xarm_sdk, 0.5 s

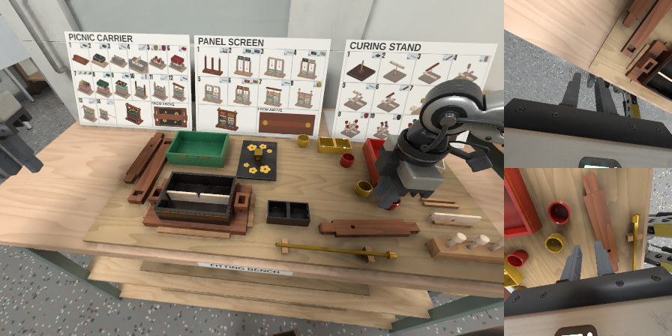R 331 -329 91, 0 1 -100, -96 27 0, 22. L 439 330 194, -1 -1 -100, 0 -100 1, 24. Base. Head -10 46. Camera 119 -14 451, 68 -12 -72, -17 -98 0
right.set_servo_cartesian([331.4, -329.4, 90.8, -180.0, 0.3, -105.7])
right.set_gripper_position(171)
left.set_servo_cartesian([438.9, 330.1, 193.7, 179.7, 0.4, 0.1])
left.set_gripper_position(187)
base.move(0.0, 0.0, 0.0)
head.move(-10.0, 46.0)

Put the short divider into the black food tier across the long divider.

right.set_servo_cartesian([299.0, -457.8, 85.8, -180.0, -0.1, -105.8])
left.set_servo_cartesian([439.0, 330.3, 193.5, 179.7, 0.4, 0.1])
head.move(-10.1, 46.0)
